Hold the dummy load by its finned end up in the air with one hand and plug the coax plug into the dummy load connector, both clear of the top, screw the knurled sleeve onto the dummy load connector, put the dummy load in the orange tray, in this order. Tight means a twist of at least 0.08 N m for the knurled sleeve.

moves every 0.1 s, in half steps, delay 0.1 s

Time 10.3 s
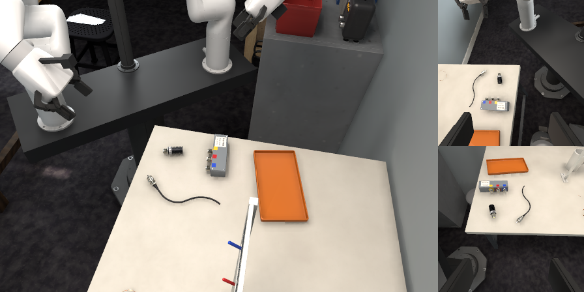C551 R418659410568572484483494402089e350619523 L516632457437575480501528596089e503591562

hold
R503502498497496502500 L495508496
R508506495493490507500 L488520489503498501500
R520516487484476515500 L472548470507498503500
R533526477474462523500 L459574450508496505500
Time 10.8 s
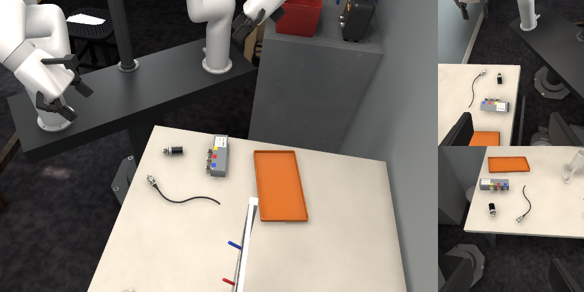C551 R420661409565574485491489401089e350616521 L514636455436575480500526597089e503590560

R543532471466452529500 L446596437510496505500
R545534470466448529500 L442598435510496505500
R546532471467446530500 L442596435509496506500
R546534471470444531500 L443598432509494506500
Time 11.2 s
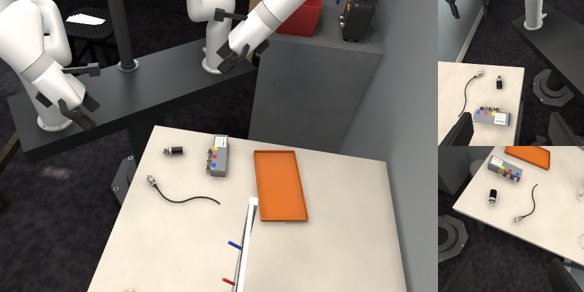C551 R428667403554583489529469409089e351603506 L503655442434573485498518598089e506590550

R544532472472444527500 L444598434510494505500
R545532470475442528500e538458422 L441600433509494504500
R543534471477442527500 L442600435509494504500
R547530470477438527500 L443600436510494505500
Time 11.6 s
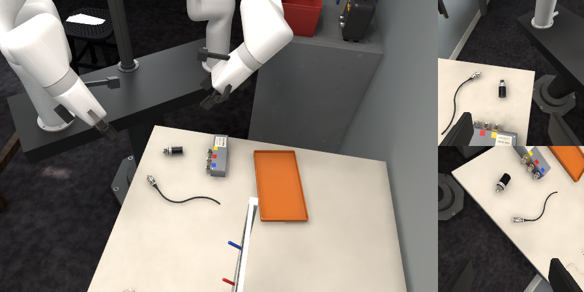C551 R437673398541591493568464435089e357594490 L492674430431572488494511599089e509591533

R542534469481440526500 L448598443511494507500
R546532471483438525500 L452590454511494507500
R544532472487438525500 L465572470509494504500
R543532471489436524500 L476548480507494503500
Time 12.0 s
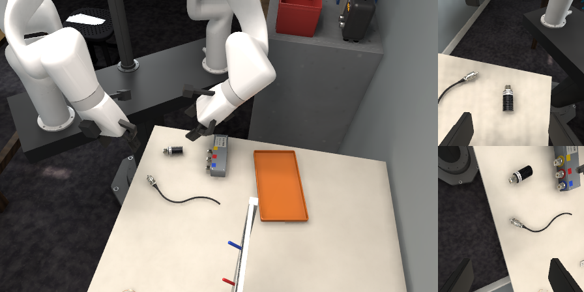C551 R446680392527596496593473474089e365590473 L483692420429570492491502600089e511597517

R543532471491436522500 L489528493
R544530472492434521500 L498510497
R545532470495434522500
R543532471498434523500
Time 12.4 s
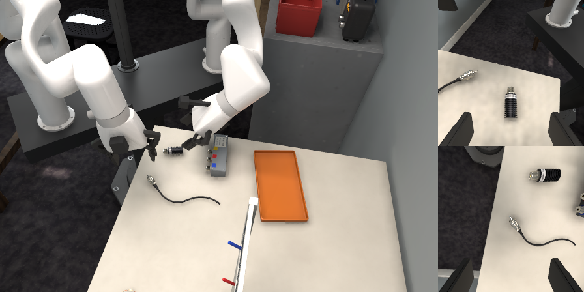C551 R454686386512599500597488519089e374591455 L481695419428569492489500599089e511598515

R542530473501438521500
R536528475502446518500
R529520479503458512500
R520514487503470508500
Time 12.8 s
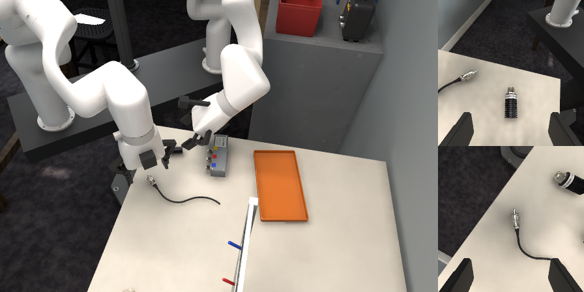C551 R462692381499600504584499554089e382596441 L481695419428569492489500599089e511598515

R509506492500484504500
R503504498
hold
hold
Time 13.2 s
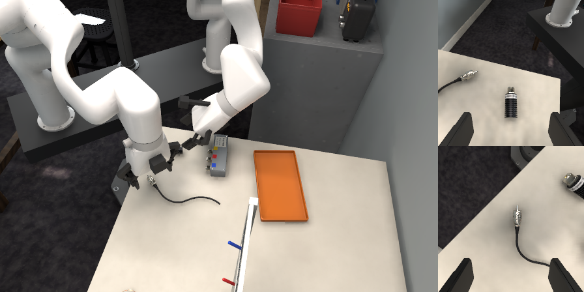C551 R463693380497600504580500560089e384597439 L481695419428569492489500599089e511598515

L498502501502500499474
L496512500
L490526499500502500460
L485546498500502500465
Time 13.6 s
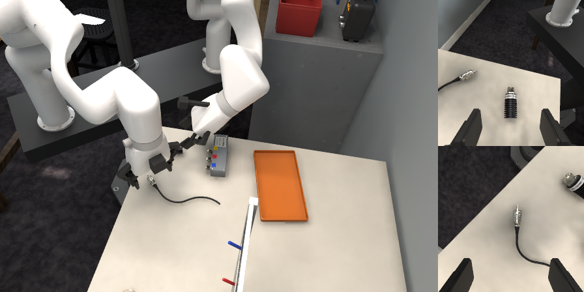C551 R463693380497600504580500560089e384597439 L480697419429570492489500599053e511599514

L479556497
L477554498
L483546499
L487534499
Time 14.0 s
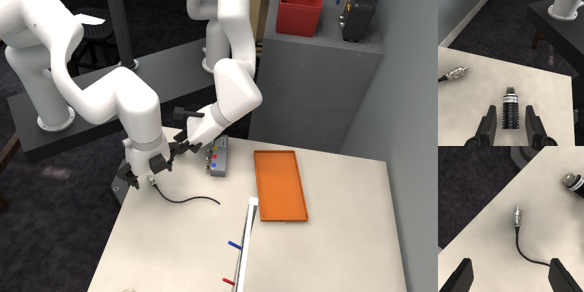C551 R463693380497600504580500560089e384597439 L477708419429570493490500599038e511602509

L493522500500500500463
L497510499
hold
L500502500
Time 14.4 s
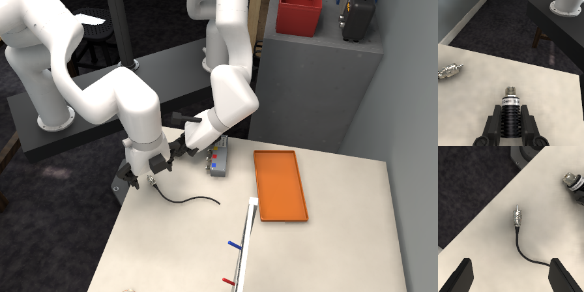C551 R463693380497600504580500560089e384597439 L475710419429570493490500599024e511603507

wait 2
L500484500
L501460502498502501500
L508416505488506503500
R501500502 L514386510478510502500
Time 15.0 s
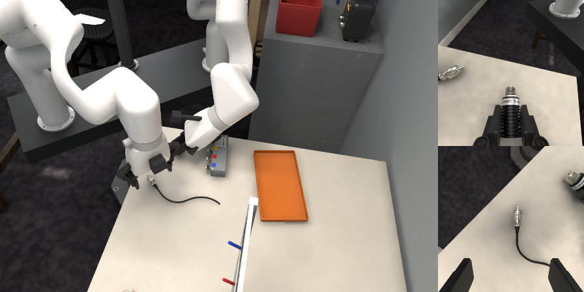C551 R463693380497600504580500560089e384597439 L476705419428569492491501600024e511601511

R504502507 L521370518464514503500
R509506514 L521374522455518504500
R508522516 L524384527451520505500
R507536515 L526384526447520505500
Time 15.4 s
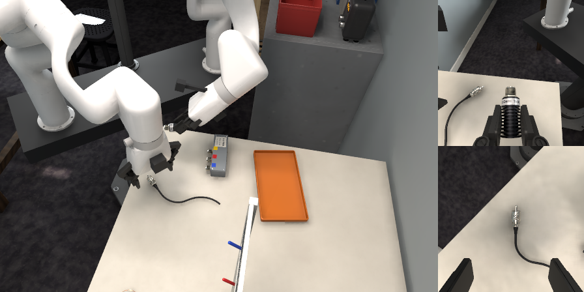C551 R464694382497600504580500560089e385597439 L479682423426565483500526597024e509593529

R503538508 L530380529447518502500
R502524503 L531384530453516501500
R502508499 L530386529462512500500
L524398523471510499500
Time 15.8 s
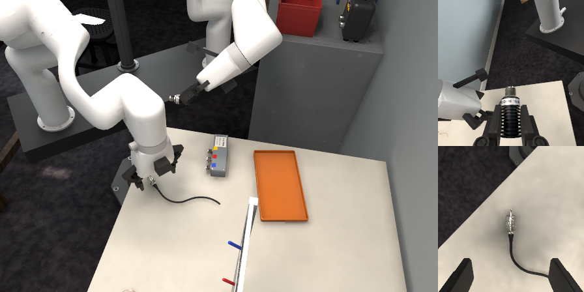C551 R465699383497600504580500560089e386598438 L485658428422556470510557582024e506590546

R500502500 L518426517
L511450510493502500500
L505478504
hold
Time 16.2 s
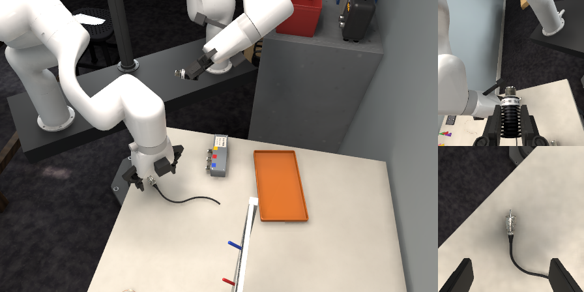C551 R465700383497600504580500560089e386598438 L488645431422553467513565575024e504590551

L502500499
hold
hold
hold
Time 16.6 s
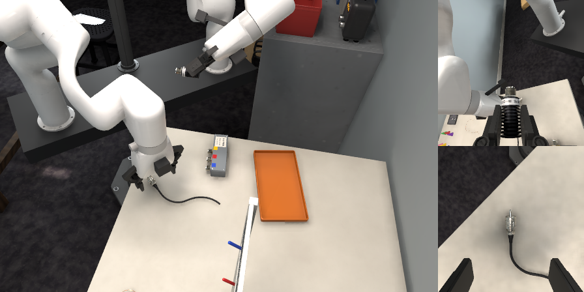C551 R465700383497600504580500560089e386598438 L488644431422553467512565575024e504590551

R500510500500500500469
R500522500500500500460
R498540501500500500460
R498546501500500500460
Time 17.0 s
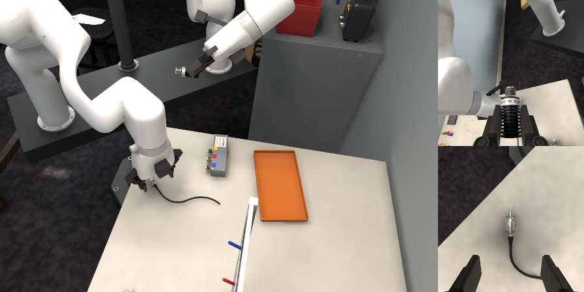C551 R464704383497600504580500560055e386599436 L488644431422553467512565575024e504590551

R498544501500500500471
R500536500
R498524501
R500514500499500498474
